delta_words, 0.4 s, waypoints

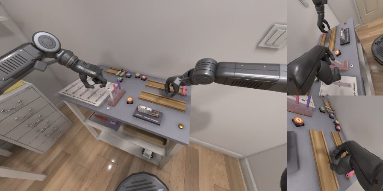R 156 370 390, -2 100 2, -45 -2 89, 18, tips 15 30 124, 24 63 126, 6 63 125, -10 40 66, -22 39 60. L -218 309 356, 5 100 0, -100 5 -8, 13, tips 17 -27 106, 18 -67 107, 7 -43 74, -9 -40 66, -21 -39 59. Base. Head -8 38. Camera 449, 1 71 71, 100 -2 0

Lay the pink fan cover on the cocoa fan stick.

R right 89 down 23 away 61 tipaway 1 ccw 30 open 1t500500500i500500500m500500500r500500500l500500500 L right 0 open 1t500500500i499500500m500500500r500500500l500500500 B500500500 E500500
